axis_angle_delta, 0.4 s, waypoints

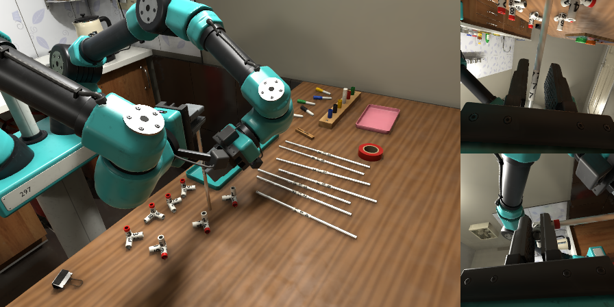R 682 -40 260, -8 100 -1, 0 -1 -100, 12. L 681 -8 113, -47 -76 -45, 85 -53 0, 24. Camera 1027 -472 533, -44 70 -55, 87 49 -8

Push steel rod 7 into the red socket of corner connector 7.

right position: -0.8 2.5 4.4; rotation: -0.87 -0.49 0.05 12.3; gripper: 0.0
left position: 2.3 3.7 0.0; rotation: 0.42 -0.77 -0.47 6.2; gripper: 4.0
